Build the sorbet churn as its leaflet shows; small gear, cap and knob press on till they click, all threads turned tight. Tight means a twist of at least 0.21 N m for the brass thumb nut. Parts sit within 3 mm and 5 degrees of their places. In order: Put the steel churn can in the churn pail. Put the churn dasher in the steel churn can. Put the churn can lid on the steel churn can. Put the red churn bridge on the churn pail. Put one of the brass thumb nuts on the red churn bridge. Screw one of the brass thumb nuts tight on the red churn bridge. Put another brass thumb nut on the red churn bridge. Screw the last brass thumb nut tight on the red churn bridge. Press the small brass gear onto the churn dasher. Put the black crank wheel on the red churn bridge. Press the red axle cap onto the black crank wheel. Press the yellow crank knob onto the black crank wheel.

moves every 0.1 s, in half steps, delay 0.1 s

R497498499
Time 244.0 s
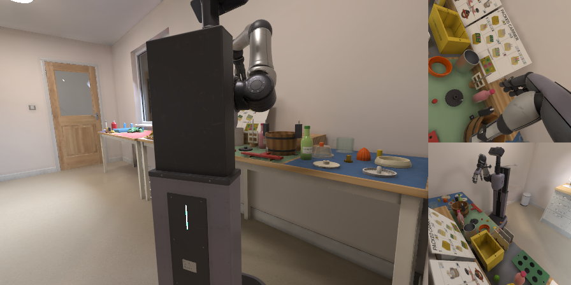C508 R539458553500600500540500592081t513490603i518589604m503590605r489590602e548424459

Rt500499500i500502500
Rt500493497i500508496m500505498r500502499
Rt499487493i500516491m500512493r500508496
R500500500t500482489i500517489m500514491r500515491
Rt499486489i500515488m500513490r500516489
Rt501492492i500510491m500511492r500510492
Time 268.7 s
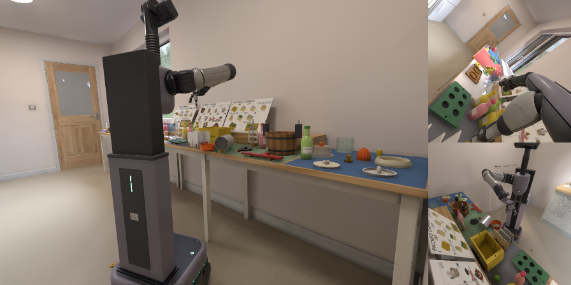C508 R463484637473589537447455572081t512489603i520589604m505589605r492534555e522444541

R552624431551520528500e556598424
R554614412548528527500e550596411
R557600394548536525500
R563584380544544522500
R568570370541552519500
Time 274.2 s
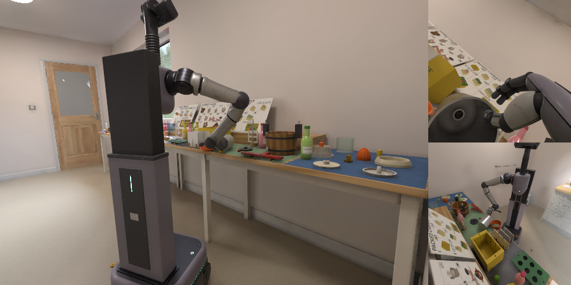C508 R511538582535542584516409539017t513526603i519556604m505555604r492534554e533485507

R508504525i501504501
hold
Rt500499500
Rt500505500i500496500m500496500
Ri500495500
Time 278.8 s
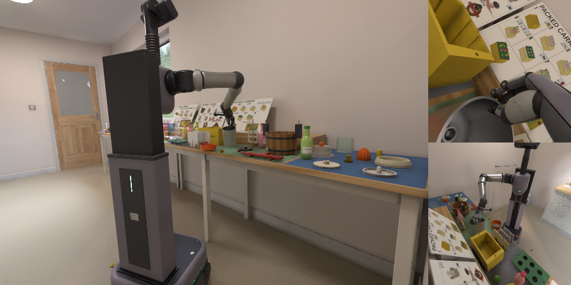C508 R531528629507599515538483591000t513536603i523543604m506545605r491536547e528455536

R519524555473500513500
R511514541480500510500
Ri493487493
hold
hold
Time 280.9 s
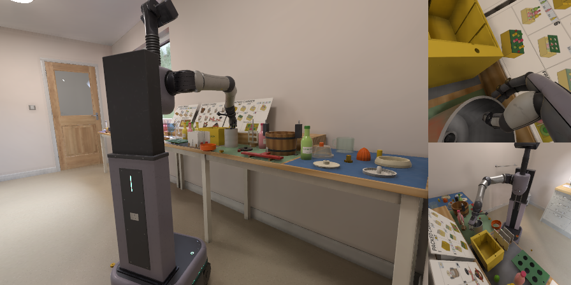C508 R534532637499600500538500592025t512521604i520558605m505559605r491534555e520459546

R497450497
R493428490
R490416480
R482412464
R478412450
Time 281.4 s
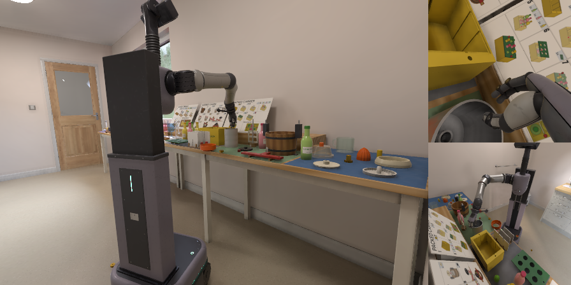C508 R534522636500600500538500592026t512520604i520558605m505559605r491534555e523452542

R475420447
R478432450
R483454466
hold
hold
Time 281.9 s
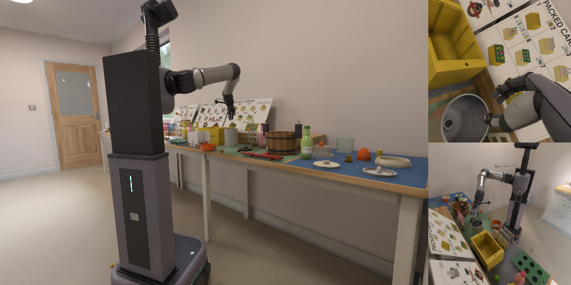C508 R530509627500600500539500592026t512520604i520558605m505559605r491534555e527444533

hold
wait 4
R497496499
R497496497
hold
hold
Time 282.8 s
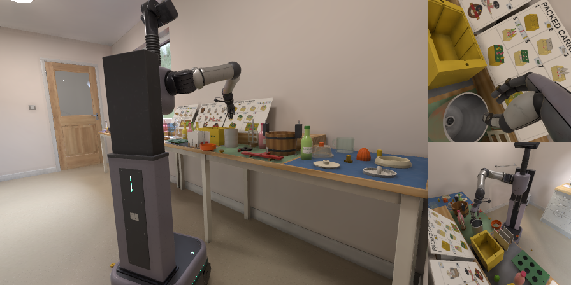C508 R530508627499600500538500592026t512520604i520558605m505559605r491534555e527443533

hold
Ri500501500
Rt500494501i500509500m500503500r500500501
Rt500477501i500526498m500517500r500501513
Rt500461494i499539491m499533496r498521536
Rt500459485i498537487m498544487r497553539
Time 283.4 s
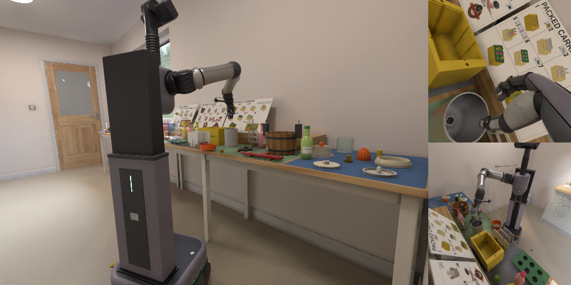C508 R530508626500600500538500592068t512499605i520583604m505575605r491535572e527443533

Rt499470484i498527486m498532488r496575516
Rt500484488r500557496
Rt501494494m500508494r501528489
Rr502509495
Rm500503498
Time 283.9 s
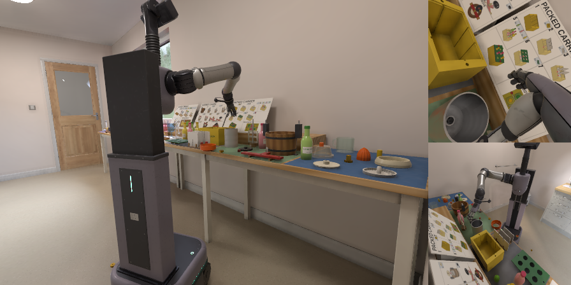C508 R530508626499600500538500592081t512469589i518610590m504609592r489609589e527443533

R499496503502500499500
R499488509508500498500
R498476521515500495500
R494460535525500494500
R490444547536498493500
R482428558544496495500
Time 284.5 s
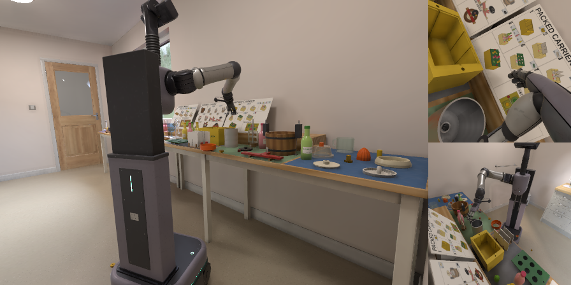C508 R530505630502600508538492592081t513469589i518610590m504611591r490611588e527442533

R472412565553490496500
R457396570558484499500e496486501
R438382570561476502500e494480500
R417372562563466506500e494478500
R394372550559456509500e493478498
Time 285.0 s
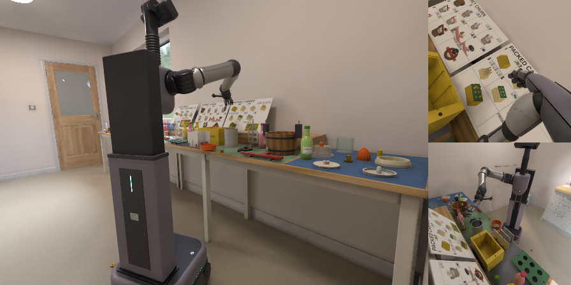C508 R525489643502592538532463587081t513469589i518610590m503611591r490611588e526440533

R375376530552444511500e493480498
R359388511540436513500e492478496
R350408488526428511500
R347430466511426507500e492478496
R356456447494428500500e492478496
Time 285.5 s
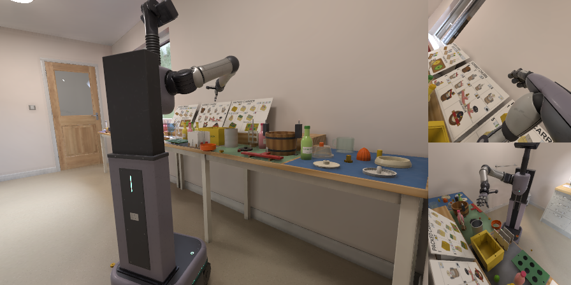C508 R499465649474574562503437577081t513469589i518610590m503611591r490611588e525435532

R372482433479434492500e491474497
R395508426466444484500e491476497
R422526424455456476500e490476495
R452536425451470469500e491478497
R479540431449482464500e491480497
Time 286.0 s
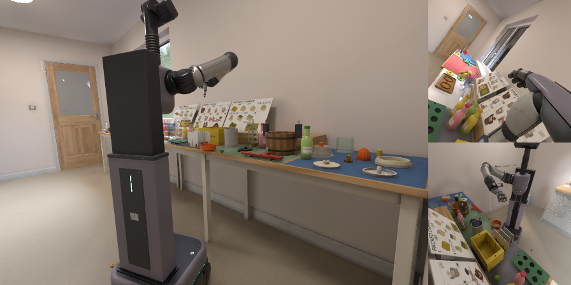C508 R477463636459584536468450581081t513469589i518610590m503611591r490611588e523430531

R502540441452496460500e491480497
R518534450458506459500e491482497
R530528461464516459500e491482497
R535520470471520461500e492484496
R537512478479522465500e492486496
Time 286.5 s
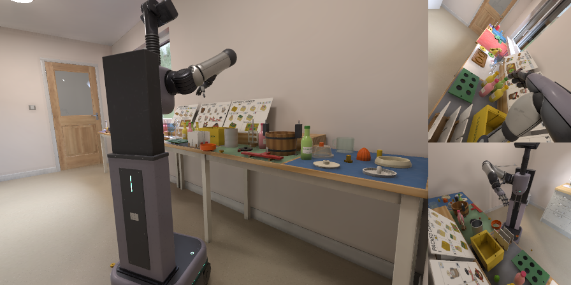C508 R479471624482598508459485590081t513469589i518610590m503611591r490611588e521427531

R534506483485520471500e495490497
R528502489491518478500e497492497
R518500492493512485500
R510498497497508490500
hold
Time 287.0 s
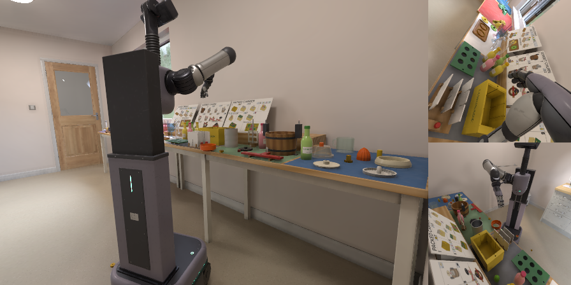C508 R485472622498600501469499595081t513469589i518610590m503611591r490611588e521425530

hold
R497500499
hold
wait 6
R497502499
R497512499e500516500
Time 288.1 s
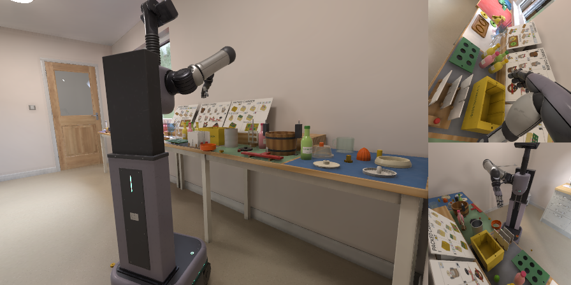C508 R486472621500600500470500595081t513469589i518610590m503611591r490611588e520425530

R497528499e500532500
R497548499e500550500
R498564501e501560502
R498570501e503564501
R496570499e501562502
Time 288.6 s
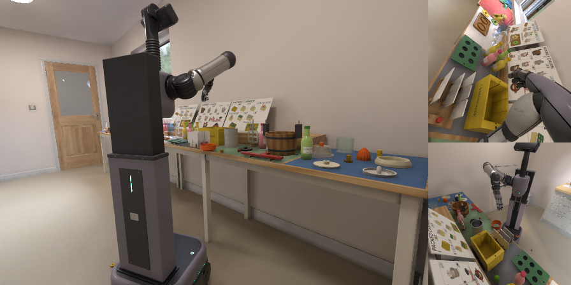C508 R486481621500600500470500595081t513469589i518610590m503611591r490611588e521433530

R496564499e500562500
R497562499e500562500
R497558499e500562500
R498550501e500560500
R498536501e498548501
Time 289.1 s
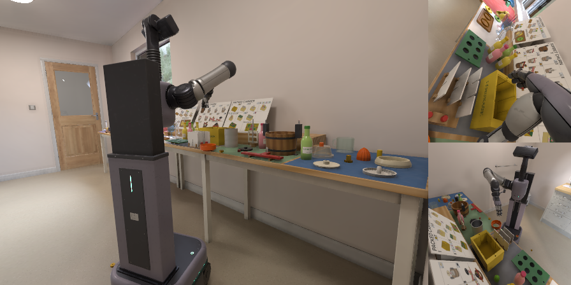C508 R486492621500600500470500595081t513469589i518610590m503611591r490611588e521443530

hold
hold
hold
hold
hold
B503499496
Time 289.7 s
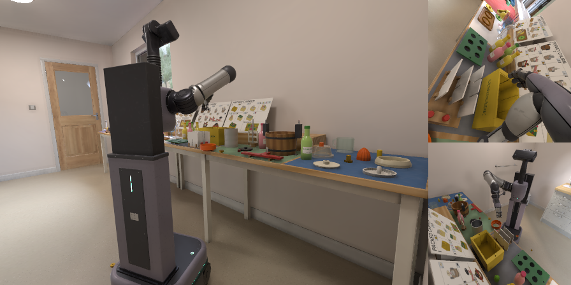C508 R486496621500600500470500595081t513469589i518610590m503611591r490611588e520449530

B512495484
B523490468
R503502503 B534485452
B543481440
B549477431
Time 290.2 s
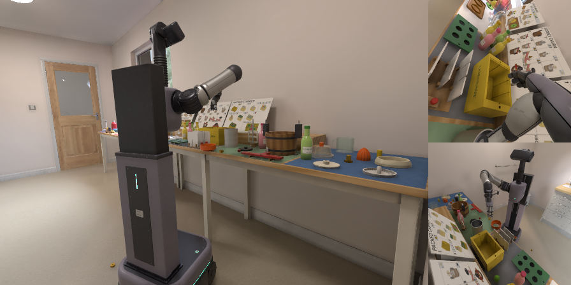C508 R506496622500600500480500598081t513469589i518610590m503611591r490611588e529449528

B552476427
B552476426
B549477430
B544479438
B536484449
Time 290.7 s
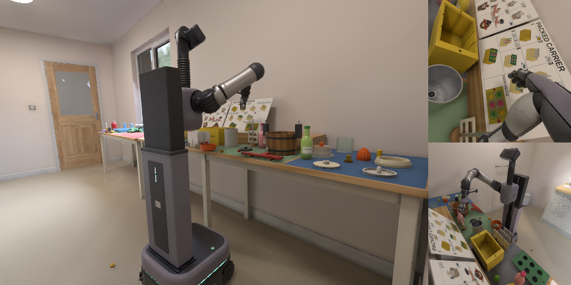C508 R557496616500600500505500600081t513469589i518610590m503611591r490611588e555449519

B525489464
B513494481
hold
hold
hold
